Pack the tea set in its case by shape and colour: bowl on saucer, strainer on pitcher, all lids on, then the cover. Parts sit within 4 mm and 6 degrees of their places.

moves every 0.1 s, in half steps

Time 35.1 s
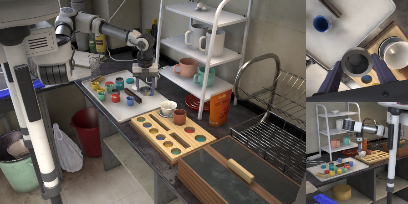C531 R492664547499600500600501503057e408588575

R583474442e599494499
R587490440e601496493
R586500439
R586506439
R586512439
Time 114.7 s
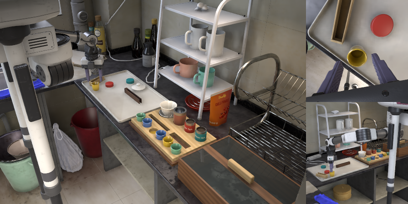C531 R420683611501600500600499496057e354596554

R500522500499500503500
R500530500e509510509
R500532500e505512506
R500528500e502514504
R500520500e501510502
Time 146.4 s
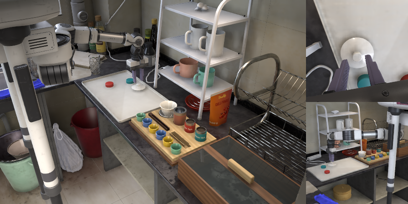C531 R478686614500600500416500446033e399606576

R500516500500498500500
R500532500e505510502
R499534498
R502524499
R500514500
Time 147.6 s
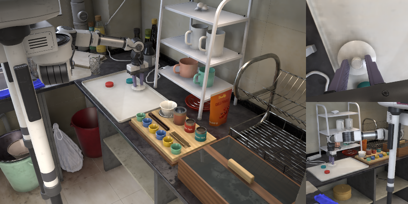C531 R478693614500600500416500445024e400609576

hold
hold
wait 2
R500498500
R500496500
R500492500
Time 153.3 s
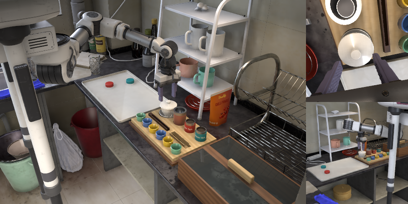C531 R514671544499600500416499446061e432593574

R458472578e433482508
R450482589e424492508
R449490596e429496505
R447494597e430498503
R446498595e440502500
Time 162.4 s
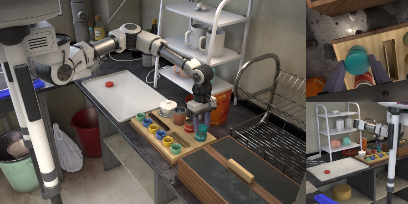C531 R547679491504600493416500446045e476600551

R498506501511500508500
R499506503507500505500
R498506501505500502500
hold
R500500500
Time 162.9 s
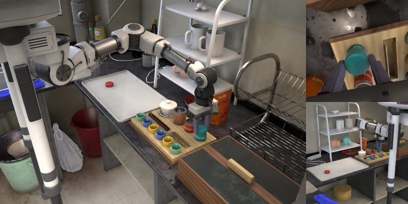C531 R546680491500600500416500446045e479600548

hold
hold
R500504500
R500510500
R500514500
R500518500e505502496
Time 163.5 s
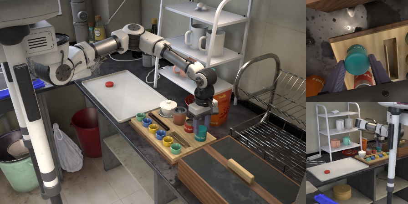C531 R546681491501600500416500446045e479600548

R500524500
R501526502
hold
hold
hold
R498510501
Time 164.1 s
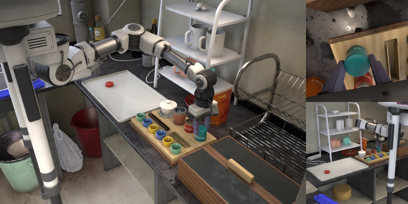C531 R547682491501600500416500446046e479600548

R498502501
R498500501
hold
R500500500
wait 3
R500500500500500500515
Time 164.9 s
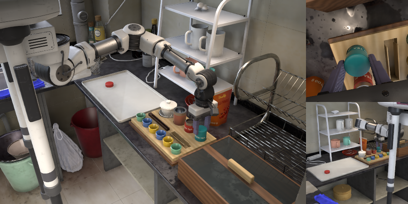C531 R546682491500600500416500446045e479600548

hold
hold
hold
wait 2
R500498500
R500496500
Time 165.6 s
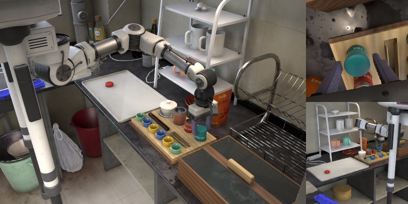C531 R546682491500600500416500446060e479600548

R499488503
R497474504
R485458516
R465450539e460464533
R450454562e440460547
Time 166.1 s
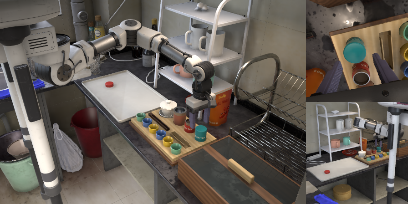C531 R543673495500600500416500446060e474595552

R438468574e425474556
R432484580e418482555
R430492580e415484550
R431496582e411486545
R431500582e407494543
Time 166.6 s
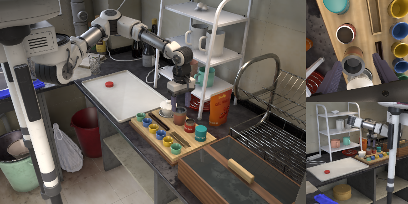C531 R525668516501600500416500446060e452589566

R431502582e408496535
R431500582e407496529
R431500582501500502500e407494523
R431502582e406494517
R431502582e410496510
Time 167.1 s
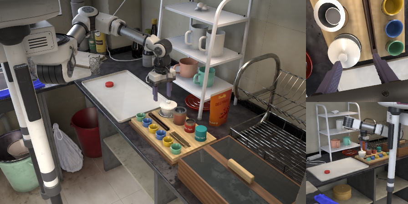C531 R507668538500600500416500446060e426588574

R431500582e410498506
R431500582e411498501
R431500582e411498496
R431500582e416498492
R431500582e423500488
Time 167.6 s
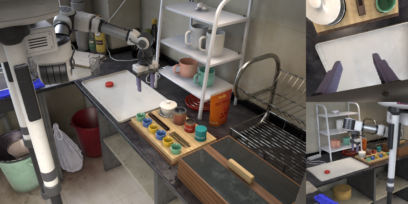C531 R489668561500600500416500446060e401587574

R430500580e429502486
R430500580e434500483
R431500582e436504482
R431500582e445506482
R431500582e449506482
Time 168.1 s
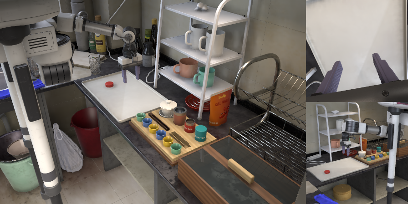C531 R470668583500600500416500446060e382588569

R431500582e456506483
R431502582e462510485
R432504580e466508485
R432508580e475512490
R433514581e479518493
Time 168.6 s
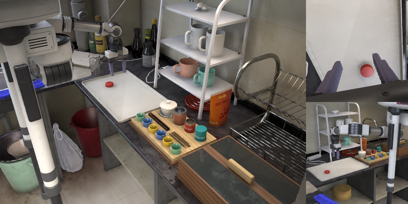C531 R452669605500600499416500446060e372591565

R435528578e486528498
R441546571e492534502
R454560556500498500500e497536504
R470568534e503536505
R486562518
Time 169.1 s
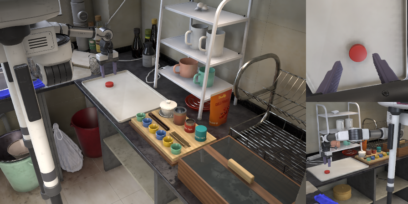C531 R438682621500600499416500445060e370600566

R496548506
R501528502
hold
hold
hold
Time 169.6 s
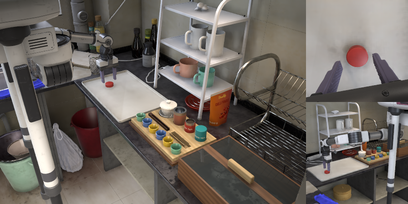C531 R437689622500600499416500445060e371604566

R499516498
R499532498501500502500
R501534497
R502524499
R500512500
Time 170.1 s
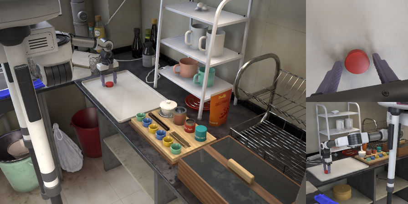C531 R437695622499600500416499445060e371607567

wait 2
R500500500500500500460
R500500500500500500460
R500500500500500500460
hold
R500500500500500500460
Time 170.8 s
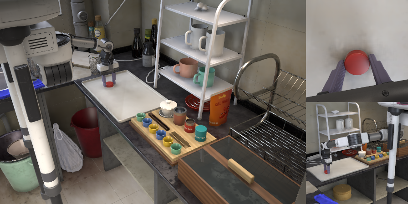C531 R437696622499600500416499445046e372608567

R500500500500500500490
R500500500500500500490
R500500500500500500490
hold
R500498500
R500494500
R500478500
R501458497e493470495
R506430490e493456495
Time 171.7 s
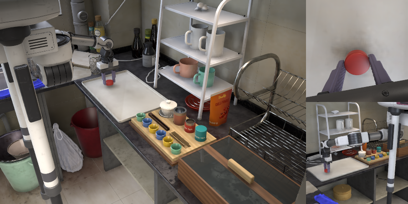C531 R437691622500600500416499445046e371605566

R517408481e495448494
R532406465497500499500e499446494
R546420449e501452493
R559438434497500499500e511462499
R567456423496500497500e514472502
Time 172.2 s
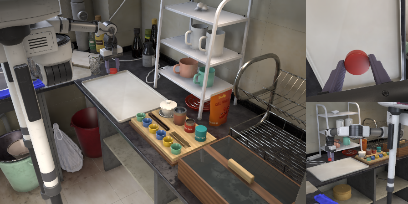C531 R447669611500600499416500445046e371592565

R571476417496500497500e521482507
R574488415496500497500e530488512
R574496415495500498500e536492516
R574500415e542496518
R574500415496500497500e549496519
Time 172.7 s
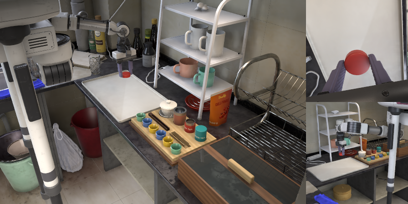C531 R467665588502600496416499445046e379588568

R576500414e549498519
R576500414496500497500e561500520
R574502415e562502519
R574500415496500497500e568498516
R574500413496500497500e576502514
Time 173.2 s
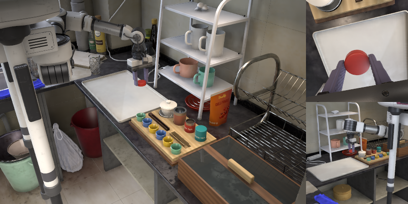C531 R487665565504600493417500445046e396587573

R574500413e579504513
R574500415496500497500e584504508
R576500414e587504505
R574500415496500497500e590502499
R574500415496502497500e595508494
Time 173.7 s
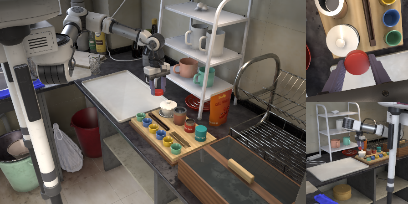C531 R507666541505599491416499445046e419588575

R574498415496500497500e595510490
R576500414496500497500e594506483
R574504415496500497500e595508476
R574508415496500497500e592514474
R571514417496500497500e591514467
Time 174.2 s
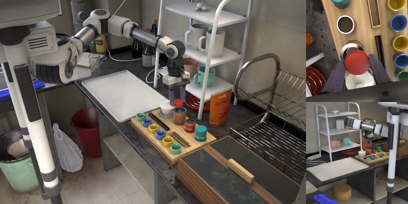C531 R527666518507599488416499445046e445591569

R562526430
R547536446499500498500
R526538472
R507534492499500498500
R500520500
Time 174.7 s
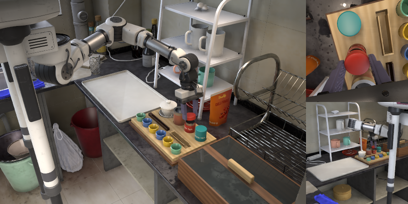C531 R537675506507599487416499445046e459597564

hold
hold
hold
R501502502
R502504504
R501508502
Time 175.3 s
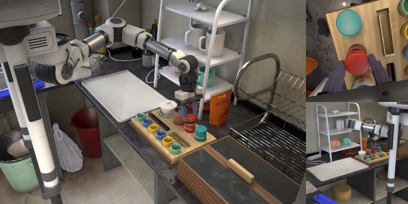C531 R537676506508599487416499445046e459598564

R500510500
R502508499
R505504496
R504504494506500504500e518486487
R502504495512500507500
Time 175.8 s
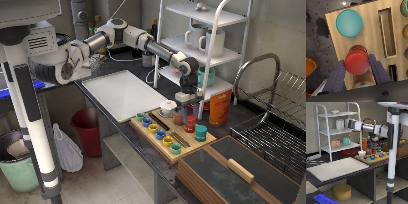C531 R537678506507599488416499445046e461598563

R501504497516500510500
R500504500513500509500
R501504502510500506500
R499506503507500505500
hold
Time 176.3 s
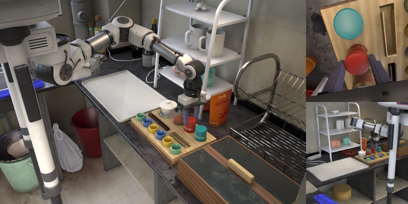C531 R537680506500600499416499445046e467595558

hold
hold
R500506500
R500512500
R500516500
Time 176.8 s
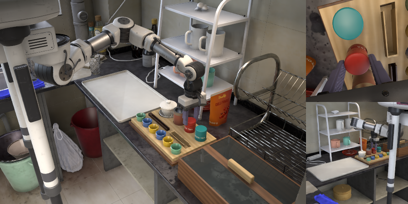C531 R537680506499600500416499445046e468596558

R498520501
R498526501
R498530501
hold
hold
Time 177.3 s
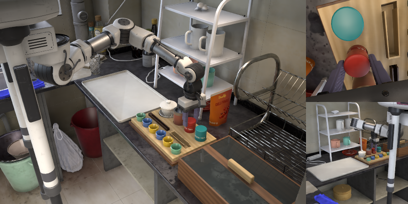C531 R537682506500600500416500445046e468597558

hold
R498508501
R498502501
R498500501
hold
R500500500
hold
R500500500500500500510
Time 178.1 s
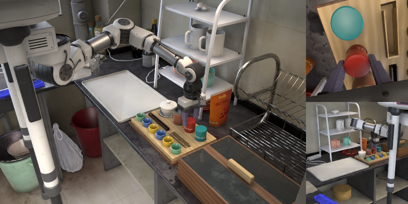C531 R537682506499600499416499445046e467597558

R500500500500500500509
hold
hold
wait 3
R500498500
R500496500
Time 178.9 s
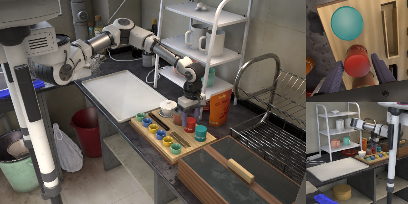C531 R537682506499600499416499445055e467597558

R500486500e499484498
R499478498502498499500
R499476498
R500480500500500500500
R500488500
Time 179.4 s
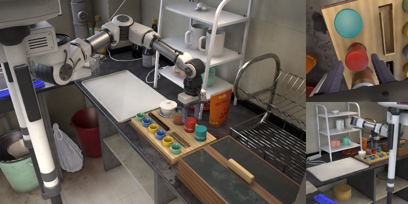C531 R537677506500600500417500445055e467593558

R500496500
hold
R500500500
R500500500500500500460
R500500500500500500460
R500500500500500500460
hold
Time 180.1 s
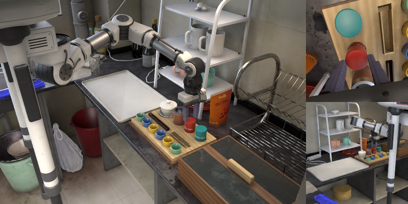C531 R537676506499600500417500445035e467593558

R500500500500500500460
R500500500500500500472
hold
hold
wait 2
R500506500
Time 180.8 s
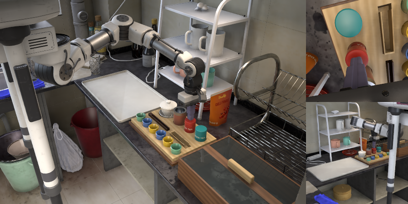C531 R537676506499600500417500445000e467593558

R500514500
R500516500
R500518500
R500524500
R500530500498498501500
